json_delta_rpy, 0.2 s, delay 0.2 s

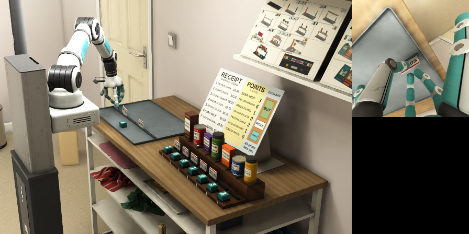R 503 524 59, 11 0 -99, 99 -1 11, 16, tips 0 -17 146, 112 -36 129, 10 13 146, -9 13 146, -113 -37 129. Base. Camera -550 -1974 1003, 46 81 -36, 87 -50 0

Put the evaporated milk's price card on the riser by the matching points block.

{"arm": {"position": {"x": 0.1, "y": -0.1, "z": -0.9}, "grip": 0.11}}
